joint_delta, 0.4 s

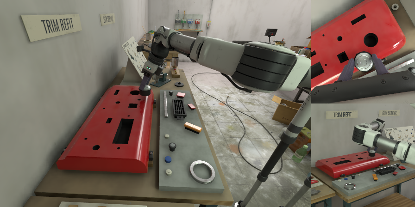R joints -31 101 89 92 97 76 -51, 850 -163 989, 38 -8 -92, -21 -98 -1, 49. Torso joints 634. Base. Camera 752 481 1275, 6 -86 -51, -100 -8 3

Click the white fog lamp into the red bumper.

R603484516354503486571490
